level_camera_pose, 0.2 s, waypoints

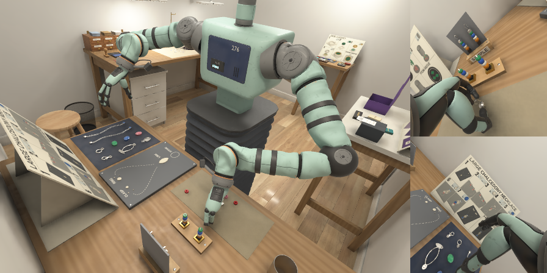R -282 363 702, 0 100 0, -69 0 -72, 81, tips 13 -10 103, 18 89 104, 3 90 105. L 74 578 387, 0 100 0, 27 0 96, 14, tips 14 -21 90, 15 -58 92, 5 -36 62. Base. Camera 582, 6 57 82, 99 -10 0
R429591425500600500431500428081t500500500i500500500m500500500 L519645347500600500527500596014t500500500i500500500m500500500 B500500500

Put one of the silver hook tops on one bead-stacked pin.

L519646347500600500527500596014i500501500
